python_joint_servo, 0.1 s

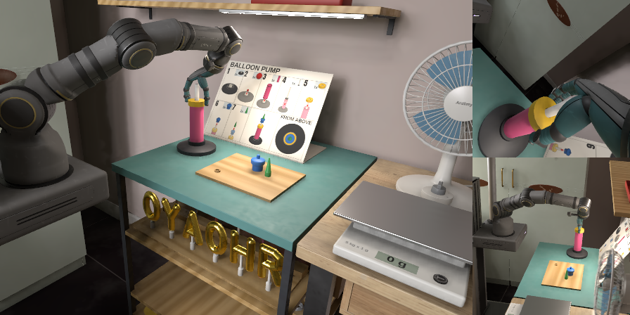R joints 40 55 49 52 -1 90 -97, 545 -56 1048, 0 0 -100, -4 100 0, 63, tips 13 1 104, 17 77 106, 3 77 105. Torso joints 580. Base. Camera -267 -778 1300, 76 53 -38, 58 -81 5
arm.servo_j([0.690, 0.960, 0.850, 0.913, -0.021, 1.563, -1.692])
arm.gripper.move(0.063)
arm.move_thumb(0.013, 0.001, 0.104)
arm.move_index(0.017, 0.077, 0.106)
arm.move_middle(0.003, 0.077, 0.105)
torso.move(0.580)
base.move(0.000, 0.000, 0.000)

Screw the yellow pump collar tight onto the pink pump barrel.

arm.servo_j([0.576, 1.066, 0.842, 0.690, -0.087, 1.771, -1.838])
arm.move_thumb(0.013, 0.001, 0.105)
arm.move_middle(0.003, 0.076, 0.105)
